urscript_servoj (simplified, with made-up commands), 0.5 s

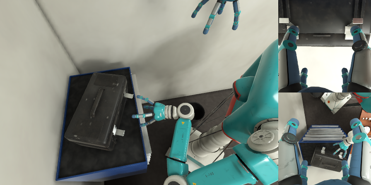R joints 144 28 -95 63 146 -102 -26, 355 13 715, 0 0 -100, 0 100 0, 126, tips 0 -73 123, 72 0 123, 0 72 123, -72 0 123. L joints 27 52 -46 135 -16 -99 35, 469 322 374, 87 38 -31, -48 55 -68, 126, tips 0 73 123, 73 0 123, 0 -73 123, -73 0 123. Torso joints 604. Camera 285 553 997, 34 -43 -84, -82 -58 -4
right: servoj([2.5075, 0.4951, -1.6498, 1.0918, 2.5398, -1.7819, -0.4492])
right: rq_move(0)
right: set_thumb([0.000, -0.073, 0.123])
right: set_index([0.072, 0.000, 0.123])
right: set_middle([0.000, 0.072, 0.123])
right: set_ring([-0.072, 0.000, 0.123])
left: servoj([0.4799, 0.9104, -0.8087, 2.3547, -0.2849, -1.7300, 0.6181])
left: rq_move(0)
left: set_thumb([0.000, 0.073, 0.123])
left: set_index([0.073, 0.000, 0.123])
left: set_middle([0.000, -0.073, 0.123])
left: set_ring([-0.073, 0.000, 0.123])
set_torso([0.604])

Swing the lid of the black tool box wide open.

left: servoj([0.4900, 0.9313, -0.7687, 2.2164, -0.2545, -1.5862, 0.6438])
left: rq_move(41)
left: set_thumb([0.000, 0.064, 0.123])
left: set_index([0.063, 0.000, 0.123])
left: set_middle([0.000, -0.063, 0.123])
left: set_ring([-0.063, 0.000, 0.123])
